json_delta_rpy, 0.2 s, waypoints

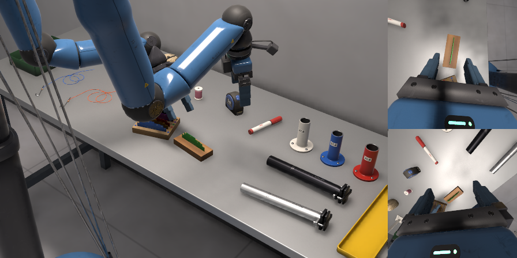R 515 -217 231, 17 3 -98, -57 -82 -12, 94. L 441 -48 112, 0 -62 -79, -100 1 0, 60. Camera -421 -1011 965, 56 59 -58, 72 -69 0

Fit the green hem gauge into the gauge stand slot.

{"right": {"position": {"x": 0.3, "y": -0.2, "z": -0.2}}, "left": {"position": {"x": 0.2, "y": 5.6, "z": 6.4}, "rotation": {"roll": 0.1, "pitch": 0.2, "yaw": -0.1}}}
